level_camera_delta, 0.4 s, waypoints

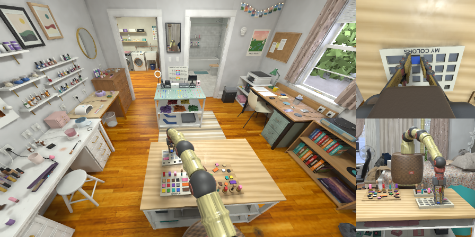R -66 1050 792, 0 100 0, 99 0 13, 27. Base. Camera 1092, 0 61 79, 100 0 0

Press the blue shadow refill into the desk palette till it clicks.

R500506501500500500491
